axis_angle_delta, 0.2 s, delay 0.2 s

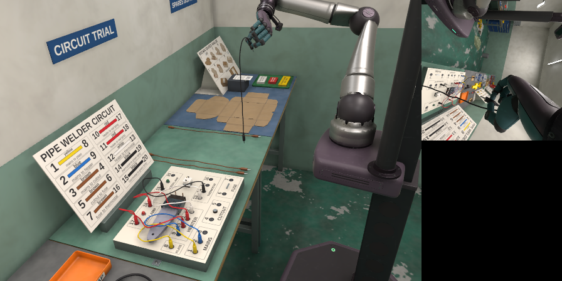R 446 -20 1273, 47 67 -57, -82 58 0, 0, tips 19 35 106, 19 56 108, 7 44 67, -10 42 59, -21 41 54. Base. Camera -59 1083 1591, 46 -73 -50, -86 -50 -7

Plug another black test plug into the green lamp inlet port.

position: -4.0 10.6 0.0; rotation: -0.03 0.02 1.00 4.9; thumb: 0.1 0.3 -0.2; index: 0.0 -0.4 -0.2; middle: 0.0 0.0 -0.1; ring: 0.0 0.0 -0.1; little: 0.0 0.0 0.0
base: 0.0 0.0 0.0
